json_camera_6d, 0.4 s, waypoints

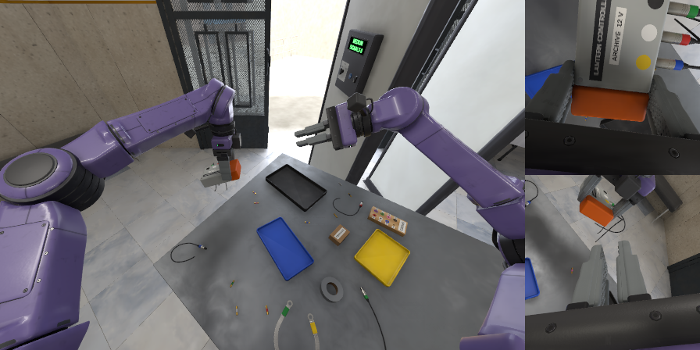R 101 -94 455, -87 18 46, -16 -98 8, 15. L -108 -20 560, 1 80 59, 1 -59 80, 72. Base. Head 0 44. Camera 592, 0 -72 -70
{"right": {"position": [0.101, -0.094, 0.455], "rotation": [-0.463, 0.003, -0.886, -0.159, -0.984, 0.080], "gripper": 0.015}, "left": {"position": [-0.108, -0.020, 0.560], "rotation": [-1.000, 0.003, 0.018, 0.013, -0.595, 0.804], "gripper": 0.072}, "base": [0.000, 0.000, 0.000], "head": [0.001, 0.768]}

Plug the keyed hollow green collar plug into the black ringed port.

{"right": {"position": [0.101, -0.094, 0.455], "rotation": [-0.463, 0.003, -0.886, -0.157, -0.984, 0.079], "gripper": 0.015}, "left": {"position": [-0.145, -0.023, 0.604], "rotation": [-0.801, 0.253, -0.543, -0.591, -0.486, 0.644], "gripper": 0.062}, "base": [0.000, 0.000, 0.000], "head": [0.002, 0.768]}
